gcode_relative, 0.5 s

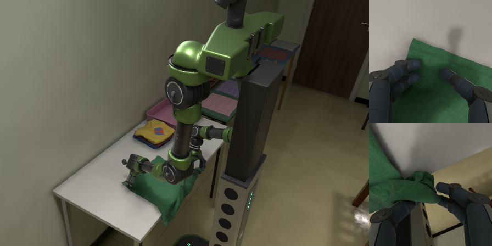R 184 -219 34, -28 -14 -95, -24 -95 21, 17, tips 0 -18 145, 12 17 146, -12 15 146. L 452 54 22, 28 0 -96, 17 -98 5, 30, tips 0 24 145, 12 -23 146, -12 -23 146. Base. Camera -393 1144 1328, 38 -74 -55, -86 -50 8

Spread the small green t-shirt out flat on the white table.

T1 G91 G1 X0.0 Y0.0 Z0.0 A0.0 B0.0 C0.0 S29.9
T1 M100 (thumb) 0.0 1.1 0.0
T1 M100 (index) 0.0 1.0 0.3
T1 M100 (middle) 0.0 1.2 -0.2
T2 G91 G1 X0.0 Y0.0 Z0.0 A0.0 B0.0 C0.0 S31.1
